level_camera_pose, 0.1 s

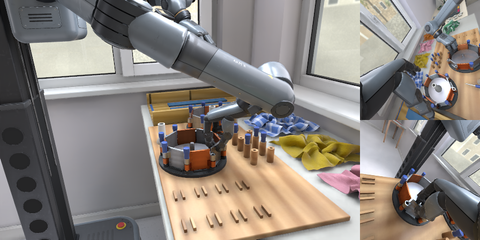R 83 294 606, -12 99 5, -84 -13 53, 1, tips 17 37 123, 24 54 125, 6 54 124, -14 43 56. L 51 93 923, 1 100 0, -81 1 59, 96, tips 17 13 122, 29 -106 123, 6 -107 125, -18 -107 121. Base. Camera 368, -1 34 94, 100 4 0
R521573401488599505416487553001t500500500i500500500m500500500r500500500 L513523481501600500419501559096t500500500i500500500m500500500r500500500 B500500500

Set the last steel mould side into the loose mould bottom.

R521573401488599505416487553004t500498500i500502500m500502500
